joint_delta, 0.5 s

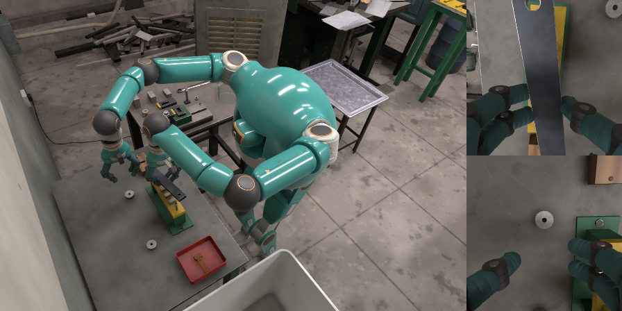R joints 105 44 -71 72 95 -96 -130, 571 -111 142, -1 0 -100, -100 -2 1, 43, tips 0 -31 146, 12 30 146, -12 30 147. L joints 108 35 -66 89 -85 98 77, 470 -8 163, 1 0 -100, 100 0 1, 22, tips 0 22 146, 12 -19 146, -12 -15 144. Torso joints 450. Base. Camera 699 645 1033, -41 -53 -74, -83 56 5

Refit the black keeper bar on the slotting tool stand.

R431502474531458570336501t500500500i500500500m500500500 L481499492506488484491485t500463480i500528487m500521490 B500500500
